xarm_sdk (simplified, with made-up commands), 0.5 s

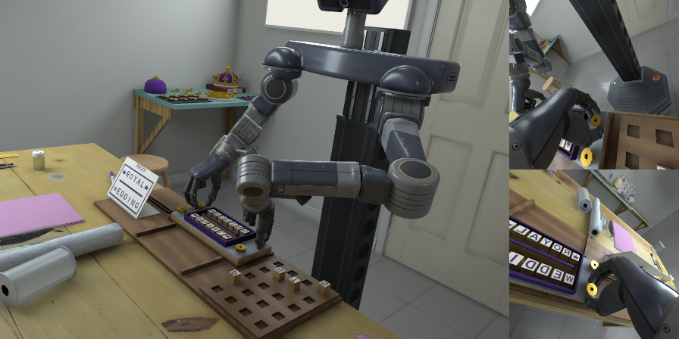R 401 -141 52, 6 -1 -100, 98 -21 6, 26, tips 13 28 124, 24 68 125, 6 70 125, -10 41 58, -22 40 52. L 404 105 52, -5 -4 -100, 80 60 -6, 24, tips 16 -28 124, 24 -68 125, 6 -68 125, -10 -41 58, -22 -40 52. Base. Camera 1062 742 530, -66 -69 -32, -74 66 10
right.set_servo_cartesian([401.2, -141.1, 51.9, 176.5, -0.1, 77.7])
right.set_gripper_position(226)
right.move_thumb(13.4, 28.2, 124.4)
right.move_index(24.3, 67.9, 125.4)
right.move_middle(5.8, 69.6, 125.2)
right.move_ring(-9.6, 40.5, 57.9)
right.move_little(-21.8, 39.9, 52.5)
left.set_servo_cartesian([404.4, 105.0, 51.7, -176.5, 0.2, 127.0])
left.set_gripper_position(214)
left.move_thumb(15.6, -28.4, 123.7)
left.move_index(24.0, -67.6, 125.1)
left.move_middle(5.7, -67.7, 125.2)
left.move_ring(-9.9, -40.7, 57.7)
left.move_little(-21.8, -40.1, 52.4)
base.move(0.0, 0.0, 0.0)

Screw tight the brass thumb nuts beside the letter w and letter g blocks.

right.set_servo_cartesian([401.6, -141.7, 50.4, 176.6, 0.1, 111.8])
right.set_gripper_position(236)
right.move_thumb(14.4, 26.1, 124.4)
right.move_middle(5.8, 68.7, 125.1)
right.move_ring(-9.6, 41.0, 61.1)
right.move_little(-21.3, 39.4, 56.2)
left.set_servo_cartesian([403.2, 104.3, 51.2, -176.6, -0.1, 160.8])
left.set_gripper_position(232)
left.move_thumb(15.6, -26.9, 123.7)
left.move_index(24.0, -67.0, 125.1)
left.move_middle(5.7, -67.7, 125.1)
left.move_ring(-9.9, -40.6, 61.7)
left.move_little(-20.8, -38.6, 56.5)
base.move(0.0, 0.2, 0.0)
